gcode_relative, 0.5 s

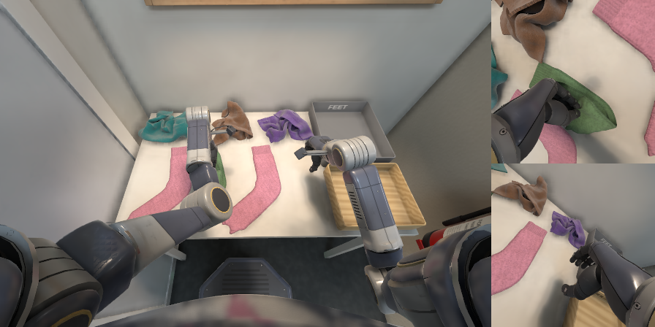R 465 -219 944, 1 0 -100, 100 1 1, 50, tips 15 14 125, 21 79 126, 4 79 125, -13 80 122, -27 82 110. L 493 135 829, -68 5 -73, -73 6 68, 0, tips 15 -38 125, 21 -52 126, 4 -52 125, -12 -47 121, -27 -49 110. Base. Head 0 58. Camera 102 -1 1509, 53 0 -85, 0 -100 0

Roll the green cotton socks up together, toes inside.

T1 G91 G1 X0.0 Y0.0 Z0.0 A0.0 B0.0 C0.0 S50.1
T2 G91 G1 X-3.3 Y0.1 Z3.5 A0.0 B0.0 C0.0 S19.9
T2 M100 (thumb) -1.2 26.2 6.1
T2 M100 (index) 1.1 -23.5 4.0
T2 M100 (middle) -0.4 -16.8 2.0
T2 M100 (ring) -0.8 -17.0 0.3
T2 M100 (little) 0.3 -15.6 -0.4
